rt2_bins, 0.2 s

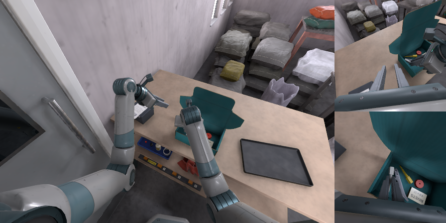R 619 -29 55, 40 -2 -91, -4 -100 0, 9. L 668 109 189, 46 -50 -73, -73 -68 0, 30. Base. Camera 133 12 739, 66 10 -75, 14 -99 0

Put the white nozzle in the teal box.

0 129 128 116 128 128 128 243 128 128 128 128 128 128 195 128 128 128
